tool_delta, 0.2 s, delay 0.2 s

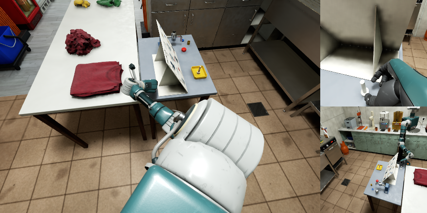R -59 679 603, -6 78 62, 99 -1 11, 17, tips 15 25 124, 15 69 125, 6 44 74, -10 41 66, -22 39 60. Base. Head -57 57. Camera 729, 0 84 54, 100 0 0

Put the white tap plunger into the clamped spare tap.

R510501520500500500500t500500500i500500500m500500500r500500500l500500500 B500500500 E500500
